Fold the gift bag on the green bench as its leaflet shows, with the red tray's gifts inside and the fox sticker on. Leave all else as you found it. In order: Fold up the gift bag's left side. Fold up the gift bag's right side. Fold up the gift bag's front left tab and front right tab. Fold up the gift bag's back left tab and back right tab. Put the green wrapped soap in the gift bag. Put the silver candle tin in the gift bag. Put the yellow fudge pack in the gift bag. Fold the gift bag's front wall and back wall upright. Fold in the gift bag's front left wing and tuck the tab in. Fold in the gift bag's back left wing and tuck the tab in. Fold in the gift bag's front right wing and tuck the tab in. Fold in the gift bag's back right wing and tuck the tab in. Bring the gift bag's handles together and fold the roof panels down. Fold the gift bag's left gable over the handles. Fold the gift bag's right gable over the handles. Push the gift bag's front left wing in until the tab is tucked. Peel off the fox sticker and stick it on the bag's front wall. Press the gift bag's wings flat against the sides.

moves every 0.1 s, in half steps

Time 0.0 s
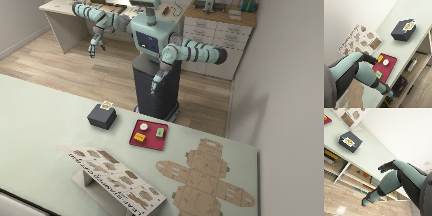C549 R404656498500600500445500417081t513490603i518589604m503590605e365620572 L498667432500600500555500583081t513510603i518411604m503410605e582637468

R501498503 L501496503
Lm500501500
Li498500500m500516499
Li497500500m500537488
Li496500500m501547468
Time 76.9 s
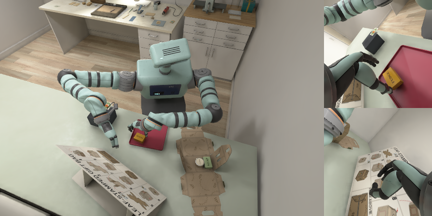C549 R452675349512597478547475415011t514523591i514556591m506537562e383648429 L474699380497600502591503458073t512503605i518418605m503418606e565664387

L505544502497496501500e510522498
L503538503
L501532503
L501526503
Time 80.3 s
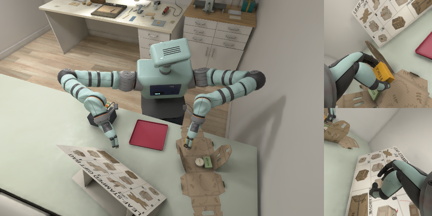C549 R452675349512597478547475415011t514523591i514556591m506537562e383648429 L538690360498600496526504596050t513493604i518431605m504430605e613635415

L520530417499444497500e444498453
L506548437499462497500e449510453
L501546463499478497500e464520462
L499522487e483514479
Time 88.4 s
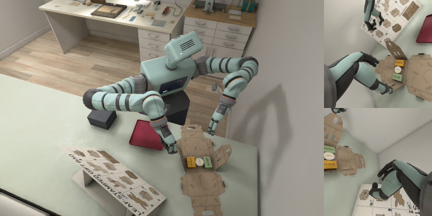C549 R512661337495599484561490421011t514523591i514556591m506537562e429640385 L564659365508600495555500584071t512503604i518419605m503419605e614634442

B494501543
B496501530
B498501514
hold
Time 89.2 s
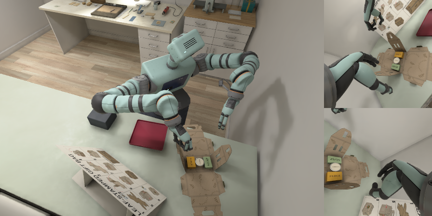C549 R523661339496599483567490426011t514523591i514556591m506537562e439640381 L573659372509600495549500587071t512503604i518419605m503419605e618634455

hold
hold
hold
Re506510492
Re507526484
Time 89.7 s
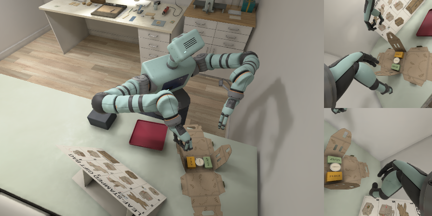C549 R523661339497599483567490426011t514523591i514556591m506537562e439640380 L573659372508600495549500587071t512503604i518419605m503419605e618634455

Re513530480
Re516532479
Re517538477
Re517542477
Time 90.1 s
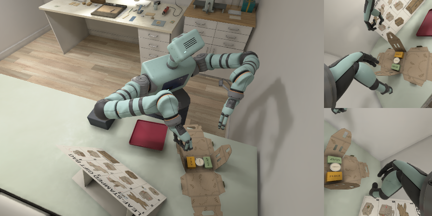C549 R523661339496599483567490426011t514523591i514556591m506537562e441648376 L573659372508600495549500587071t512503604i518419605m503419605e618634455

Re518536480
hold
hold
hold
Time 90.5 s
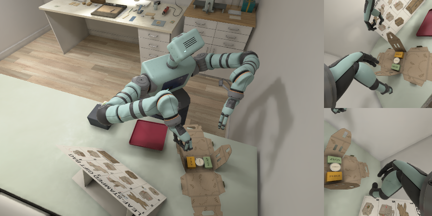C549 R523661339496599483567490426011t514523591i514556591m506537562e442652374 L573659372509600495549500587071t512503604i518419605m503419605e618634455

hold
hold
Le505524489
Le508544477
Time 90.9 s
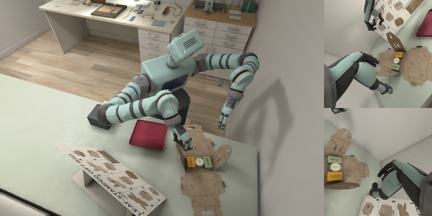C549 R523661339496599483567490426011t514523591i514556591m506537562e443652374 L573659372508600495549500587071t512503604i518419605m503419605e618635454

Le507554470
Re506502496 Le502552470
Le497552468
Le492550468
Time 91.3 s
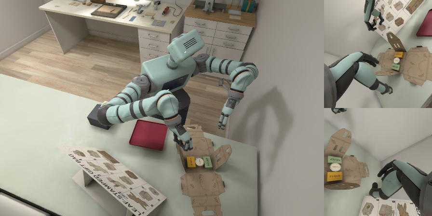C549 R523661339496599483567490426011t514523591i514556591m506537562e443652374 L573659372508600495549500587071t512503604i518419605m503419605e619646448

hold
Le497514492
hold
hold
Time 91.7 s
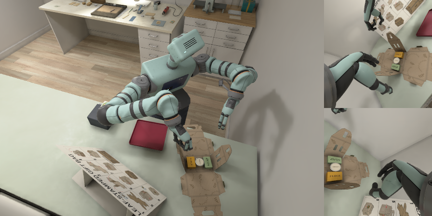C549 R523661339496599483567490426011t514523591i514556591m506537562e443652374 L573659372508600495549500587071t512503604i518419605m503419605e619650446

hold
Li499500500
Lt500501500i498498500m500507499
Lt500504500i497496500m500523491
Lt500506499i496494499m501539474
Lt500506499i496495499m502535463
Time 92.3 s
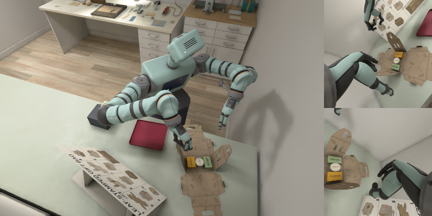C549 R523661339496599483567490426011t514523591i514556591m506537562e443652374 L573659372508600495549500587062t512507604i514413605m504451589e619650446

hold
hold
Lm500502494
Lm500501495
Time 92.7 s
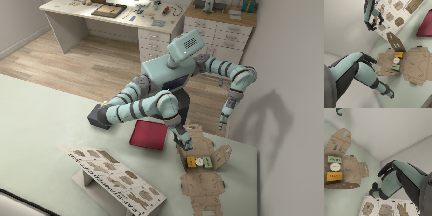C549 R523661339496599483567490426011t514523591i514556591m506537562e443652374 L573659372508600495549500587060t512510603i513411604m505463566e619650446

Ri500500501 Lm500500496
Rt501497504i499505506m499500505
Rt500487512i500516513m499505522
Rt500477513i502527512m498526538
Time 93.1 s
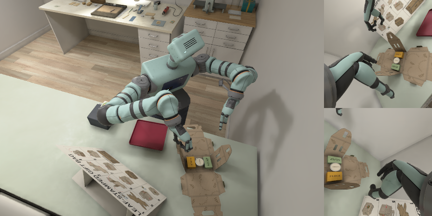C549 R523661339496599483567490426025t515516599i514568602m503537576e443652374 L573659372508600495549500587060t512510603i513411604m505463562e619650446

Rt500473509i503525506m500546536
Rt499478502i502513500m501543522
Rt498488499i502505499m499528506
Rm499516500
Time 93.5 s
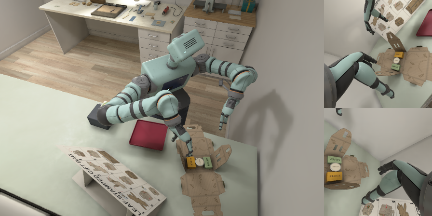C549 R523661339496599483567490426081t513491604i517588605m504583606e443652374 L573659372508600495549500587060t512510603i513411604m505463562e619650446

Rt499498499
R502508496503496499500t500504501i500496501m499495500 L502510505496504498500t500497501i500503501
R502540475515484496500t500509501i500489501m500489500 L503548512482520496500t500492501i500509500
R507570455526472492500t500514501i500488501m500489500 L503582519468534494500t500489497i500511496
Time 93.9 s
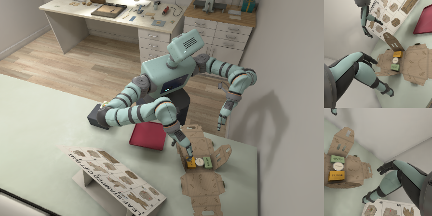C549 R523667335500600491573494431072t513496605i518580606m504580606e442655373 L573667373510598485558507581052t512505605i513418605m505463562e622656447

R508582447528468491500t500513500i500489499m500489499 L506596520464538493500t500488492i500512490
R508584449528466491500t500511500i500490500m500488500 L505596522464538493500t500489487i500511487
R505582450528466491500t500512500i500489500m500488500 L505596524464538493500t501490489i501510491
R506580448526468492500t500513500i500488500m500488500 L505594524465540491500t501489493i501510496e515632550
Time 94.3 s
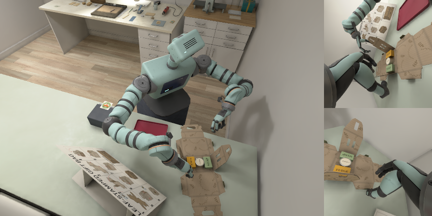C549 R525687323506599515588502452043t513511605i518567606m504566605e446668370 L574689376506589455579523556030t513491592i513433592m505463562e632683457

R508582449526468492500t500511500i500488500m500489500 L505596522465540491500t501490497i501509499
R508582453526470492500t500509500i500494500m500495500 L506596516466536493500t501492499i501505500
R508574468520476494500t500503500i500495500m500496500 L506584505474528495500t500497500i501505500
R505560485512484497500t500503500 L504566500483520494500t500499500i500504500
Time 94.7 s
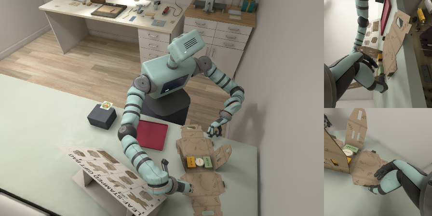C549 R527705314507594534596503472025t513520605i518558606m504558605e462677366 L575708377497576435591529529018t514482591i514441592m505463562e631707469

R502530496504492500500t500503499i500496499m500497499 L500532500490510498500
Rt500501500i500499500m500499500 L499506502t500498500
Rt500501500 Lt500496500
L499498502501500498500t500499499i500502499
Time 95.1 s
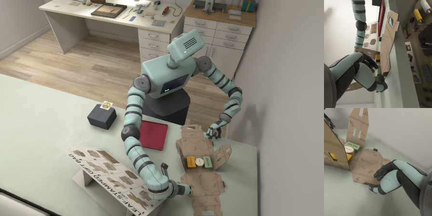C549 R527707314506593535596504474022t513522604i518556605m504557605e466678365 L575711377496574433592529526014t514480591i514443592m505463562e630711471

Li500500499
Lt500500499i500501499
L499496502t500497499i500503499m500500499
Lt501494499i501505499m500500497
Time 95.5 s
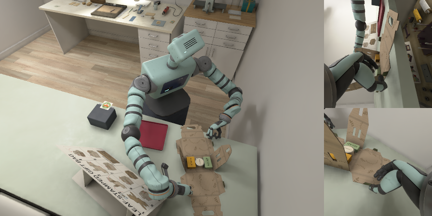C549 R527707314506593535596504474022t513522605i518556606m504557605e466678365 L575711377496574433592528526012t514479590i515445591m505463562e630711470

Lt501500501i500498501m500501500
Lt500500501i499497501m500500501
hold
Li500499500
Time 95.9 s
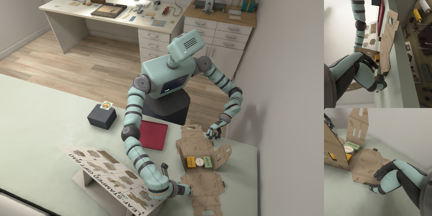C549 R527707314506593535596504474022t513522605i518556606m504557605e466678365 L575711377496574433592528526012t514478591i514443592m505463562e630711470

R501504507 L497504497
R501516512 L497512488
R501524513 L497516481499502502500
R501524512 L497518481
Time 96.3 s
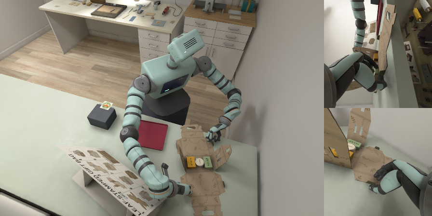C549 R527712315506593535596504474022t513522605i518556606m504557605e464681366 L575714373495574433592529525012t514478591i515443591m505463562e628713469

R500514509 L499512488
R499502506
hold
R500500504
Rt500501500i500498500m500500501 Lt501499500i500501500
Rt500505500i500494500m500496501 Lt501495500i500505500
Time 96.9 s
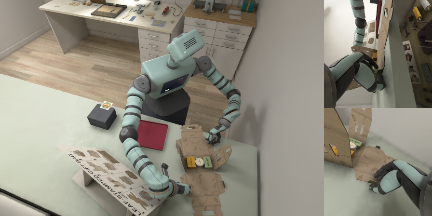C549 R527713316506593535596503474021t513522605i518556606m504556605e463682366 L574716372495574433592529525011t514477590i515443591m505463562e627713468

R498500504500500500500
Rt500505500i500494500m500495500 Li501505500
Rt500505500i500494500m500495500 L499498502i500505500
Rt500504500i500494500m500495500 Li500505500
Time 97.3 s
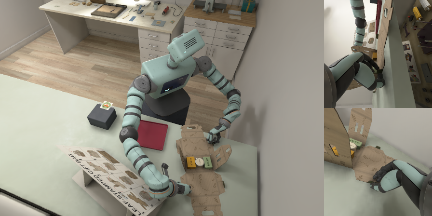C549 R527713316507593535596503474010t513528605i518549606m504552605e463682366 L575716373495574433592529525004t514473590i515449592m505463562e627714468

Rt500505500i500493500m500495500 Lt500499500i500505500
R498500504t500505500i500494499m500495500 Lt500498500i501505500
Rt500505500m500495500 Lt500497500i501505500
Rt500502499m499500500 Lt500496500
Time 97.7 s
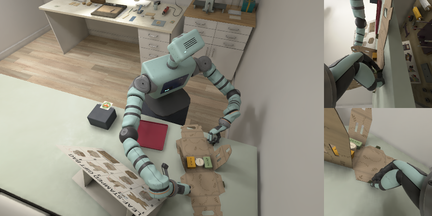C549 R527713316507593535596503474001t513532605i518543606m504547605e463682366 L575716372495574433592529525000t514471590i516455592m505463562e627714468

Rt500506497i499496498m500499499 Lt500496500i500503499
Rt501510496i499494498m500498499 Lt500496500i500501500
Rt501511496i499493498m500497499 Lt500499499i500503498
Rm500497499 Lt501497498i501505497m500500498
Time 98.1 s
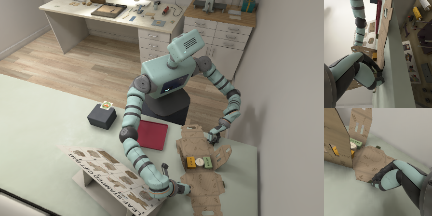C549 R527713316506593535596503474000t513533604i518542606m504547605e463683366 L574716373495574433592529525000t514468591i516456592m505463562e627714468

Lt501495496i501507495m500500497
R498496504494500499500i499493497m500496499 L499494502506500501500t501495497
R498490505487500499500 L500488500513500499500t501495497i502507495m500500497
R498482510477500498500 L500480500524500500500i502507496
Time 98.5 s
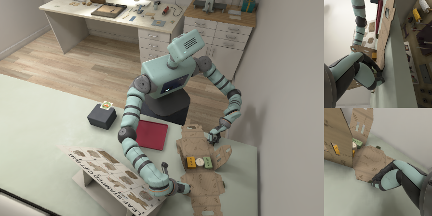C549 R527712316507595531596501474000t512533604i517542605m503547605e460683366 L574715372495578437592528527000t514468590i516456592m506463559e628711466

R499476517466502498500 L503476499532500501500m500500497
R498470525460502497500 L503472499540500503500
R499468532453500497500 L504470500547500503500
R503472538451500498500 L508470501549500502500t501494498m500500498
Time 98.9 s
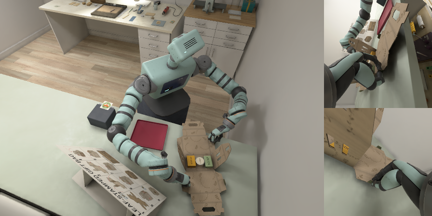C549 R527707320508600500596492474000t512533604i517542605m503546605e446683370 L575711372493593463592520534000t514468590i520459591m506463556e628697457

R506474546452502498500 L510472502549502502500
R508476552453502497500 L510476502547502503500
R509480554455500497500 L510478502545502503500t502494497m500500498
R507484553461500498500 L511480505539502500500
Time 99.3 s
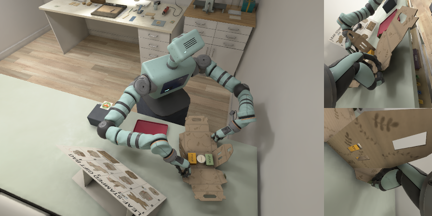C549 R529703329509593464596482477000t512533604i517542605m503546605e435681374 L578706374491600499592508538000t514468590i520459591m506463554e624683448

R508486550468502499500 L509484509532502501500
R508488541478502499500 L510490513520502500500
R509494533 L509496519507502499500
R509502519513502501500t503510496 L509504528489502500500
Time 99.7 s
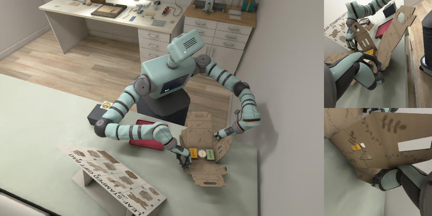C549 R530701337510586449595477480000t512533604i517542605m503546605e432681376 L580704376491598516593502537000t514468590i520459591m506463553e622678445

R507508503532502501500 L508510536470502500500
R506512492543502502500t503508497i500495498m500498498 L507516538456502500500t503493496i498506496m500499499
R505514485550502501500t502508498 L503518537449502501500
R503514484548500500500t502509497i500494497 L502518529450502499500
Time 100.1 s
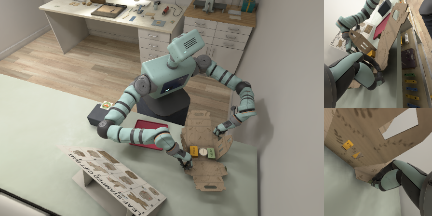C549 R531705337509597478595485472000t512533604i517542605m503546605e437680373 L581708383492599485593513534000t514469591i516458592m506462552e632689459

R501514483544500500500t502510497i500493498 L501518522454500499500i501505497
R499510488529500500500m500497499 L501512513471500500500
R499502497511500500500 L501504507489500500500
L498498504
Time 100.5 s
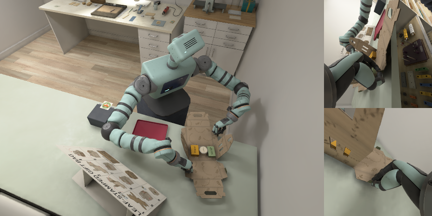C549 R532707335509600501595492470000t512533604i518542605m503547605e441681371 L582711385492592463593520530000t515469591i516457592m506462552e635699468

R497496501
hold
R499496502
hold
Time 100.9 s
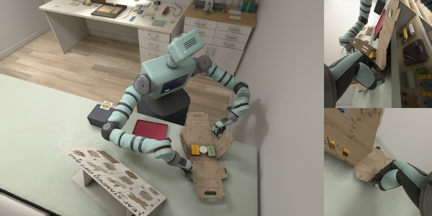C549 R532707334509600501595492470000t512533604i518542605m503547605e441681371 L581711385492593463593520530000t515469591i516457592m506462552e635699468

hold
Rt502507498i499495498 Lt502495497i501504497
Rt501502500i500499500m500499500 Lt500499499i500501499
Rt500499500i500501500m500501500 Lt500501500i500499500
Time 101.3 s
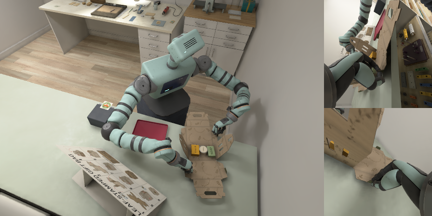C549 R532707335509600501595492470000t512532605i518542605m503547605e441681371 L581711385492593463593520530000t515469591i516457592m506462552e635699468

Rt500499500m500502500 Lt500502500
Rt500498499i500502500m500502499 Lt500502500i499498500
Ri500503500m500503500 Lt500503500i499497500
Rt500494500i500508500m500506500 Lt500506500i499492500m500501502
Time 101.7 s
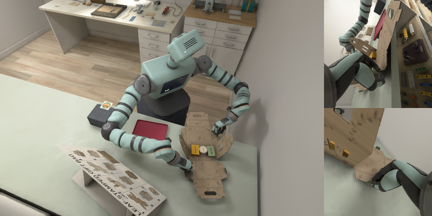C549 R531707334509600501595492470004t512530604i518544605m503549605e441681371 L581711385492593463593520530000t515471591i516455592m506462552e635699468

Rt500490500i500515500m500510500 Lt499510500i498487499m500501505
Rt501492500i500512500m500507500 Lm500502506
Lt499503500i499494500m500501506
Li500498500m500500505
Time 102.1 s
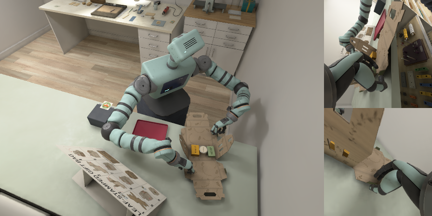C549 R532707334509600501595492470023t513522604i518557605m503558605e441681371 L581711385492593463593520530014t514480591i514442591m506464558e635699468

Lt500499500m500499504
hold
hold
R499494502 L500492504
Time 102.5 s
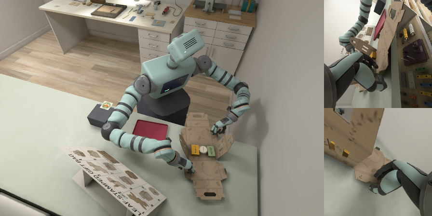C549 R532707334509600501595492470024t513521604i518558605m503558605e441681371 L581711385492593463593520530014t514479591i514442591m506463562e635699468

R497480501 L500480509
R497462503 L502466514
R497446503 L504452521
R495444502 L505448524
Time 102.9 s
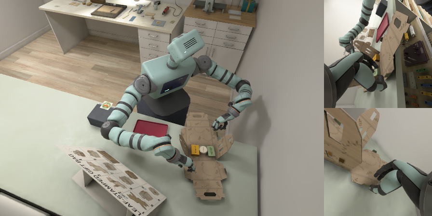C549 R531699334509600501595492470024t513521604i518558605m503558605e441678371 L582703388492593463593520530014t514479591i514442591m506463562e637694469

R497464503 L502466514
hold
hold
hold
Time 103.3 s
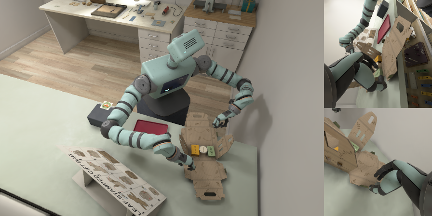C549 R531696334509600501595492470024t513521604i518558605m503558605e442676371 L582700389492593463593520530014t514479591i514442591m506463562e638692470

hold
L500498504
R499498502e508500501 L501500503e490504502
R499500502e506494505 Le485498504
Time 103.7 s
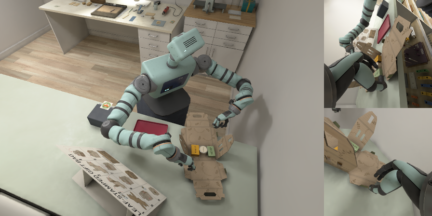C549 R531696334509600501595492470024t513521604i518558605m503558605e442676371 L583700389492593463593520530014t514479591i514442591m506463562e637692470

Re506488507 Le485490509
R500502504e507488508 L498502504e484488511
Re509484510 Le482486512
Re510482511 Le479484513
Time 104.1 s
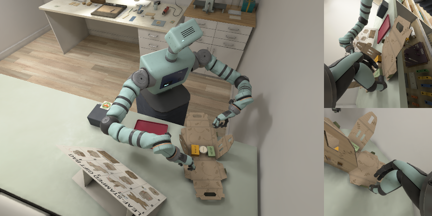C549 R531697334509600501595492470024t513521604i518558605m503558605e442672374 L582701389492593463593520530014t514479591i514442591m506463562e634689473

Re510482513 Le477482512
Re510482513 L501498503500500500500e477478512
R499498502e510480513 Le477478512
Re510482511 Le478480510
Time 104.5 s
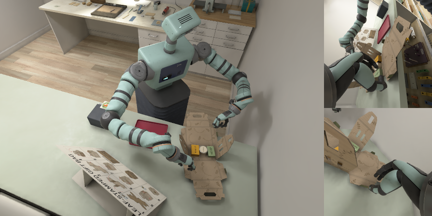C549 R530696334509600501595492470024t513521604i518558605m503558605e442667377 L582700389492593463593520530014t514479591i514442591m506463562e630684476

Re510484511 L499498502e482482507
R501496503e509486509 L499496502e484484506
Re507488508 Le487486505
Re508492506 Le490488502
